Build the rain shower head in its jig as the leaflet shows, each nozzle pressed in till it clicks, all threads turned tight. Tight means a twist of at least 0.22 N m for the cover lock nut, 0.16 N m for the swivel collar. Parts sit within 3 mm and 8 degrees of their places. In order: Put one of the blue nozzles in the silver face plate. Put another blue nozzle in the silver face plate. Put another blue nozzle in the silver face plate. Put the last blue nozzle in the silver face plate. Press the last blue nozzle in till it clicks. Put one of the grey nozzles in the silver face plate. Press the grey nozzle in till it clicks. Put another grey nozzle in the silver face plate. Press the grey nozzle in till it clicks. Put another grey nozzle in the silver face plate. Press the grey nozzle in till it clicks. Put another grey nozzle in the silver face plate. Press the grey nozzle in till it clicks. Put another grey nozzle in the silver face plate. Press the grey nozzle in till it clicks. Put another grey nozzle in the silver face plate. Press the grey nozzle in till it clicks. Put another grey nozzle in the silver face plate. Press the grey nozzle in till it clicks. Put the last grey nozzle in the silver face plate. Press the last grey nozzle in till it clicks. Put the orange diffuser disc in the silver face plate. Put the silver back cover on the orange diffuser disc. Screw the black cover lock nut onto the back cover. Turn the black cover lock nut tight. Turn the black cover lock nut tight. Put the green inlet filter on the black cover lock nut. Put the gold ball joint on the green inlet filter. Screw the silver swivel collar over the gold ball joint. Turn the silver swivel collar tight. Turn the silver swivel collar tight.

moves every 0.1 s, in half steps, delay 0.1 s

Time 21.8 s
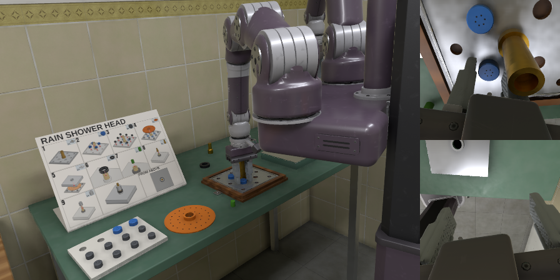C518 R598554569500600499561501579094e594448518 L517623508500600500594500534034e521502481

L497476495500500500508
L480472477500496500500
L460472457500490500500
L439480439500486500500
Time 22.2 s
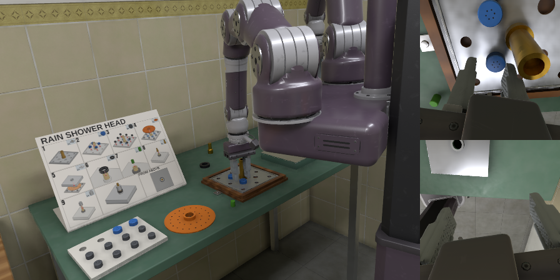C518 R598554569500600499561501579094e594448519 L513618504500600500593500537034e518496479

L427488425500484500500
L421494420500484500500
L418496420500484500500
L417496425499484502500
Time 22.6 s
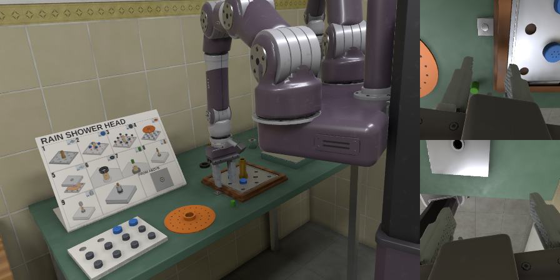C518 R598554569500600499561501579094e594448519 L495617487501600501587499549042e504492472

L415496428499484502500
L412498431500484500500
L411498432500484500500
L407496437499484502500
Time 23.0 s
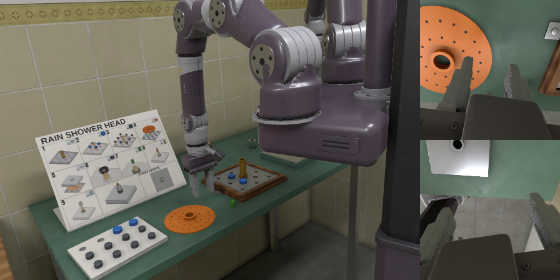C518 R598554569500600499561501579094e594448519 L476616473501600501581499558042e488491462

L404496440499484502500
L403498444500484500500
L400498447500486500500
L398498450499484502500
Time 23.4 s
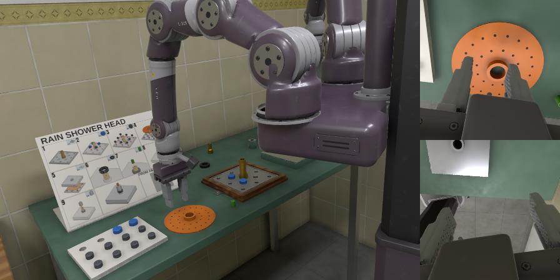C518 R598554569500600499561501579094e594449519 L456616462501600501574499567042e475492450

L395498453499484502500
L394498457499484502500
L394498460500484503500
L400504465500486503500
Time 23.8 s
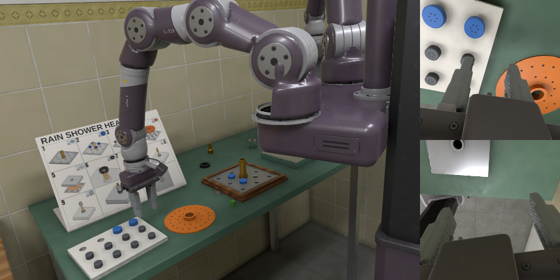C518 R598554569500600499561501579094e594449519 L437616454501600500567499574042e465496439

L410512469499486502500
L433524476499488502500
L456530483500492503500
L480522493500496503500
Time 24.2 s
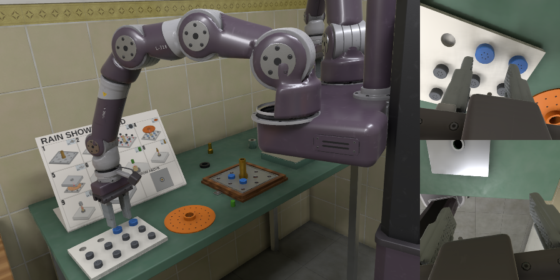C518 R598553569500600499561501579094e594448519 L423620449501600500561499579042e460506434

hold
hold
L501498498
L501500498
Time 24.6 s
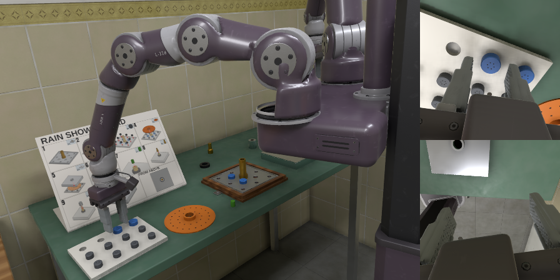C518 R598554569500600499561501579094e594448519 L422621449500600500560500580042e460507434

L500512500
L500522503
L500516503
hold
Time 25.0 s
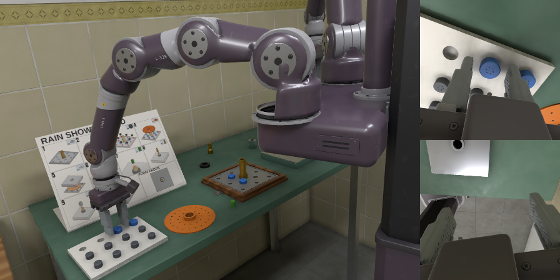C518 R598554569500600499561501579094e594448519 L422624450500600500560500580042e460510434

L501498498
L503498497500500500460
L501498498500500500460
L501498498500500500463
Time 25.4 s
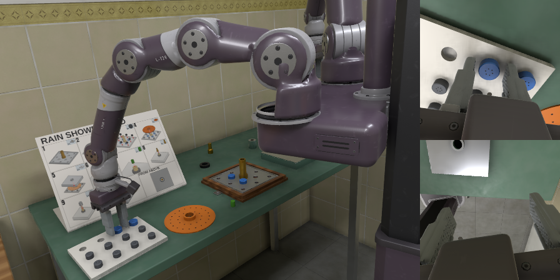C518 R598554569500600499561501579094e594448519 L422624450500600500560500580024e460510434

hold
L501496498
L501486498
L504474501
L523460510
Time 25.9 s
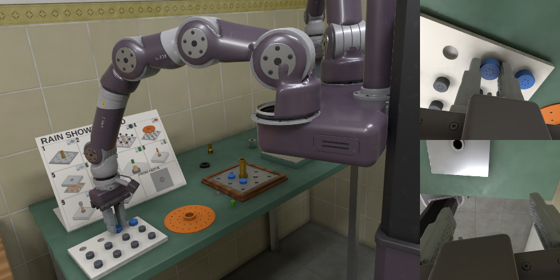C518 R598554569500600499561501579094e594448519 L422622450500600500560500580024e460508434

L547454520
L576462532500498500500
L598476540
L606486546
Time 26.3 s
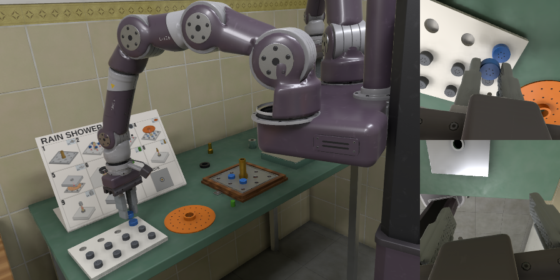C518 R598554569500600499561500579094e594448519 L436615456499600500560501580024e466496440

L606492546
L606494546500498497500
L609494545
L609494545
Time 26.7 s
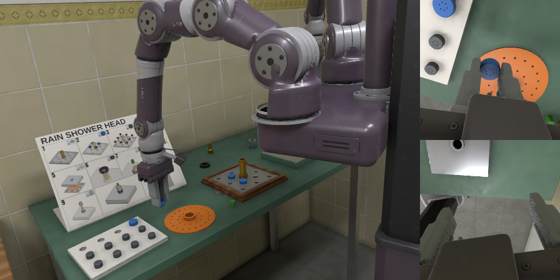C518 R598554569500600499561500579094e594448519 L461613467500600499559501581024e477490451

L609494545
L606494546501498498500
L605494547
L605496547
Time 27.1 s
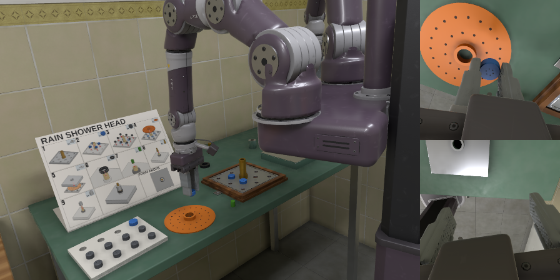C518 R598554569500600499561501579094e594448519 L480612476499600500558500581024e491487462

L607494548
L605494553501498498500
L603494556
L599494560
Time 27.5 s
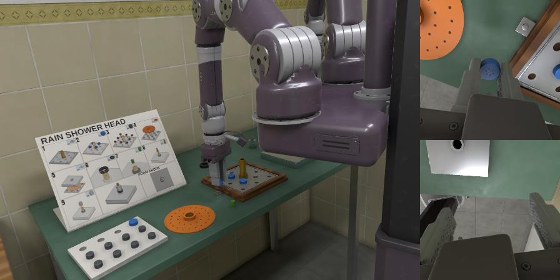C518 R598554569500600499561501579094e594448519 L501611487500600500557500582024e508486471

L594494566500498500500
L588496575
L580496581
L569502588
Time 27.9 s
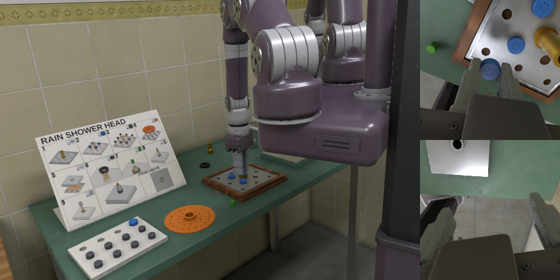C518 R598554569500600499561501579094e594448519 L521610505499600499557501582024e523488476

L557510587
L538522566
L524530542503498497500
L510524519
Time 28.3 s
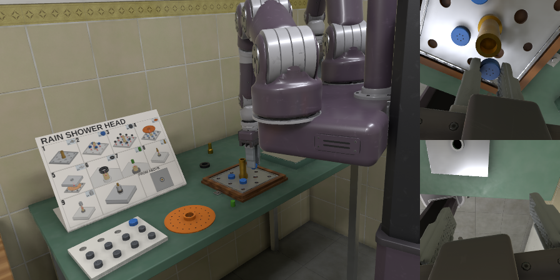C518 R598554569500600499561501579094e594448518 L528614516500600499556501583024e530497480

L503508505503500500500
hold
hold
L503514497
